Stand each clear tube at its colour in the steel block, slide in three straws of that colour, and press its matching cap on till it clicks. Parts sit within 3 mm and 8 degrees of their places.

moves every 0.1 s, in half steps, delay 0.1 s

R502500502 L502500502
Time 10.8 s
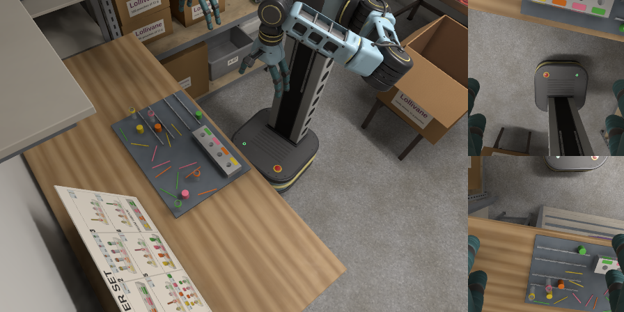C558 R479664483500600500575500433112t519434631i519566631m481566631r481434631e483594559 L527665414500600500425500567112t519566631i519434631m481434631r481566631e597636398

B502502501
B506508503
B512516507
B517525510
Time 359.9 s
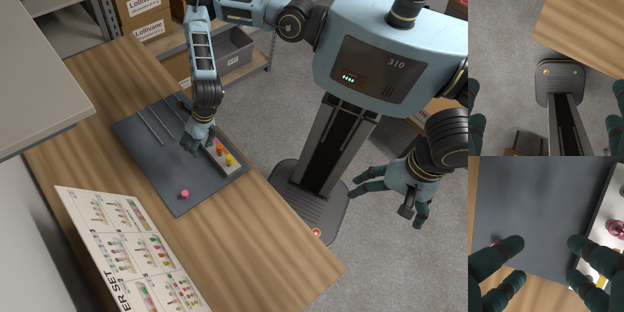C558 R479707382483598493570517569036t518474631i519526631m481527631r481473631e483645462 L583649314500600500412500548112t519566631i519434631m481434631r481566631e655620314

R481506440476602500500
R479508442476602500500
R479508446474602500500
R479510448474600500500
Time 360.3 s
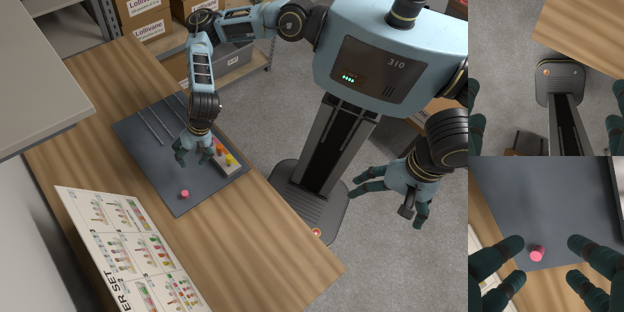C558 R475709372479597492596522515036t518474631i519526631m481527631r481473631e485660453 L583649314500600500412500548112t519566631i519434631m481434631r481566631e655620314

R479512450472600500500
R477514454470600500500
R480518458468600498500
R480522460468600498500
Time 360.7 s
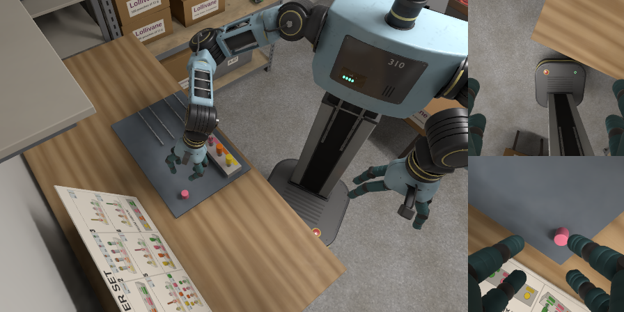C558 R471711364474596490588519456036t518474631i519526631m481527631r481473631e489670446 L583649314500600500412500548112t519566631i519434631m481434631r481566631e655620314

R482528464468596498500
R484534468468594498500
R488542472472580498500
R492550478478558500500
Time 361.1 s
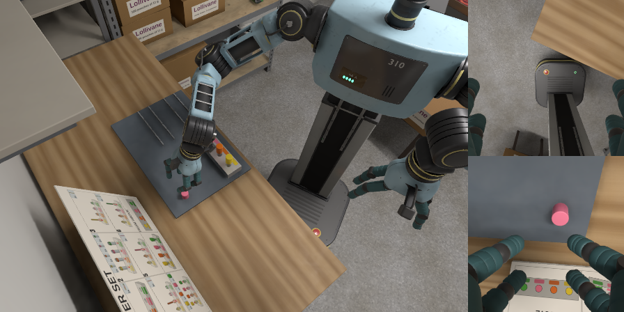C558 R468717358470595489552506415036t518474631i519526631m481527631r481473631e493677440 L583649314500600500412500548112t519566631i519434631m481434631r481566631e655620314

R496552484486534500500
R498544492
R500530498
R500516500
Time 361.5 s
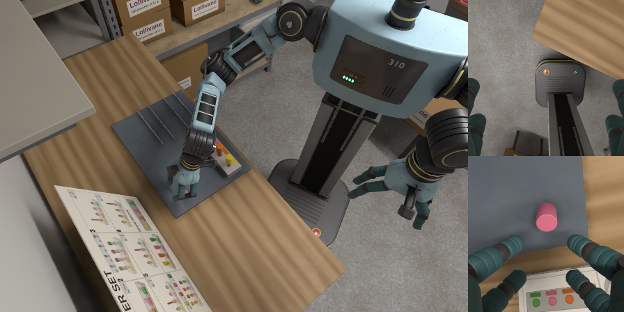C558 R467725356469594488538501408036t518474631i519526631m481527631r481473631e496680438 L583649314500600500412500548112t519566631i519434631m481434631r481566631e655620314

hold
R502500500
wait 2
R502510502
R502524502498500502500
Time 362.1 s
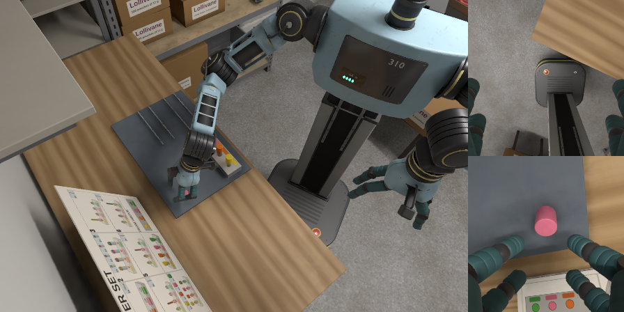C558 R467726356468594487538500408036t518474631i519526631m481527631r481473631e497681439 L583649314500600500412500548112t519566631i519434631m481434631r481566631e655620314

R502530502
R502530502
R500522502500500500500
R502516502
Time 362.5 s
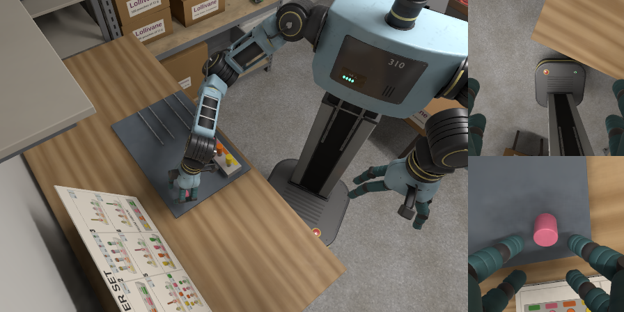C558 R467731356468594487538500408036t518474631i519526631m481527631r481473631e498682439 L583649314500600500412500548112t519566631i519434631m481434631r481566631e655620314

hold
hold
hold
hold
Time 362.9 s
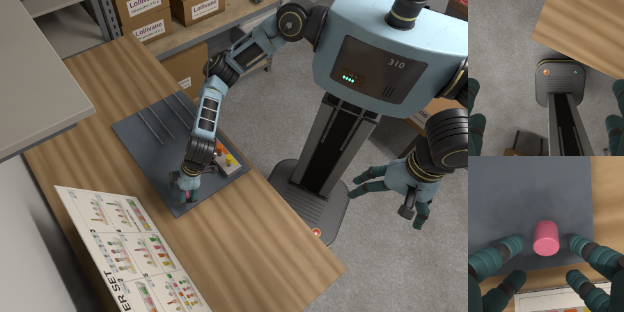C558 R467732356468594487538500408036t518474631i519526631m481527631r481473631e498682439 L583649314500600500412500548112t519566631i519434631m481434631r481566631e655620314

Rt500505500i500495500m500495500r500505500
hold
Rt500505500i500495500m500495500r500505500
Rt500505500i500495500m500495500r500505500
Rt500505500i500495500m500495500r500505500
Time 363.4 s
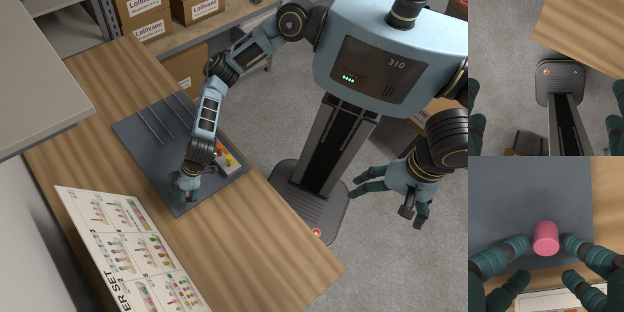C558 R467732356468594487538500408025t518479631i519521631m481522631r481478631e498682439 L583649314500600500412500548112t519566631i519434631m481434631r481566631e655620314

Rt500505500i500495500m500495500r500505500
Rt500505500i500495500m500495500r500505500
Rt500501500i500499500m500495500r500505500
Rm500495500r500505500
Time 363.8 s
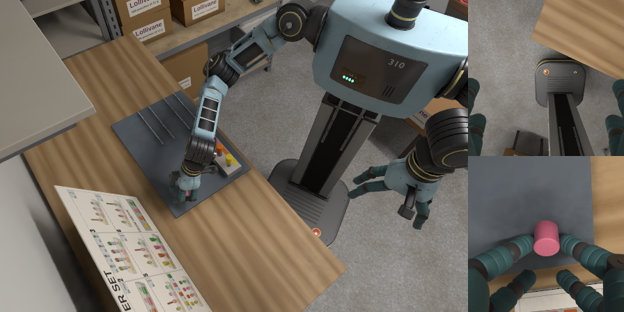C558 R467732356468594487538500408019t518483632i519518632m481516631r481484631e498682439 L583649314500600500412500548112t519566631i519434631m481434631r481566631e655620314

Rm500495500r500505500
Rm500495500r500505500
Rm500495500r500505500
Rm500495500r500505500
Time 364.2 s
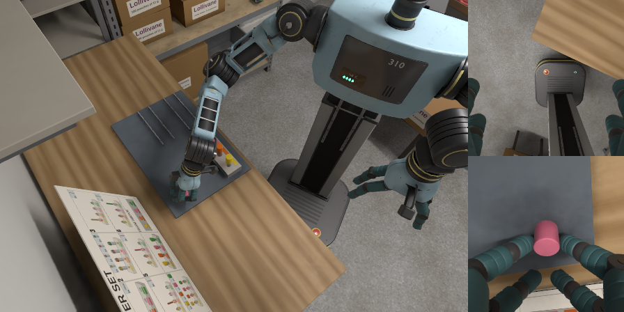C558 R467732356468594487538500408020t518483631i519519632m481511631r481489631e498682439 L583649314500600500412500548112t519566631i519434631m481434631r481566631e655620314

Rm500495500r500505500
Rm500495500r500505500
Rt500506498i500492497m500494497r500506497
Rt500510496i500484494m500488493r500512493
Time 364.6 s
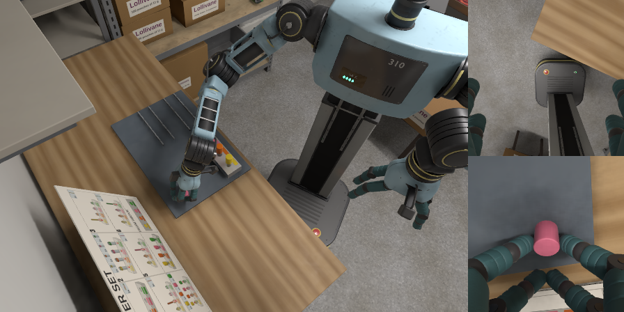C558 R467732356468594487538500408019t518483631i519518631m481507631r481493632e498682439 L583649314500600500412500548112t519566631i519434631m481434631r481566631e655620314

Rt500514494i500478491m500483489r500518489
R500496502
R500494502m500484491
R500476504r500516491
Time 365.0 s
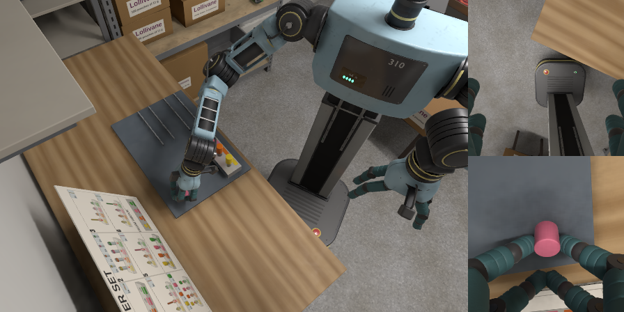C558 R467732356468594487538500408016t518485630i519517631m481505630r481495630e498682439 L583649314500600500412500548112t519566631i519434631m481434631r481566631e655620314

R502446506
R508418526500492498500
R519398556502476498500
R529400592502460496500
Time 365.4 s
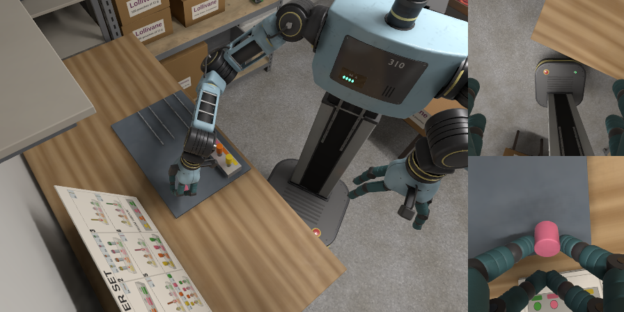C558 R467721360469594485542500409016t518485630i519517631m481505630r481495630e495679443 L583649314500600500412500548112t519566631i519434631m481434631r481566631e655620314

R539416620502448496500
R548438629502440496500e502422650
R551458627502438498500e542454644
R551476625502438500500e584494633
